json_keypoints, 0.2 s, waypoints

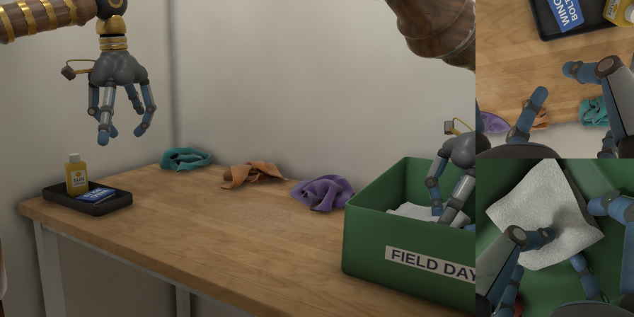R 659 -452 38, 2 34 -94, -6 -94 -34, 40, tips 0 -12 179, 70 0 179, 0 47 179, -90 0 179. L 469 220 176, 8 0 -100, -50 87 -4, 36, tips 0 28 179, 146 0 158, 0 -28 179, -145 0 158. Base. Camera -181 -481 339, 83 50 -25, 52 -86 0
{"right": {"points": [656.0, -492.6, 151.0, 660.5, -424.3, 48.0, 657.2, -480.3, 28.0], "thumb": [0.0, -12.1, 178.9], "index": [70.0, 0.1, 178.8], "middle": [0.2, 47.0, 178.6], "ring": [-90.3, 0.1, 179.0]}, "left": {"points": [458.4, 219.7, 295.2, 454.6, 244.1, 174.4, 482.5, 195.3, 176.8], "thumb": [0.0, 28.0, 179.1], "index": [145.6, 0.1, 158.0], "middle": [0.2, -27.9, 178.7], "ring": [-145.2, 0.1, 158.3]}, "base": [0.0, 0.0, 0.000]}

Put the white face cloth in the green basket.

{"right": {"points": [654.7, -495.1, 158.2, 658.2, -431.5, 52.1, 654.7, -488.6, 34.7], "thumb": [0.0, -12.0, 178.9], "index": [70.0, 0.2, 178.9], "middle": [0.2, 47.0, 178.7], "ring": [-90.6, 0.1, 179.1]}, "left": {"points": [458.4, 219.8, 295.2, 454.6, 244.1, 174.4, 482.6, 195.2, 176.8], "thumb": [0.0, 27.8, 179.0], "index": [145.9, 0.1, 157.7], "middle": [0.2, -28.2, 178.8], "ring": [-145.7, 0.1, 158.1]}, "base": [0.0, 0.2, 0.000]}
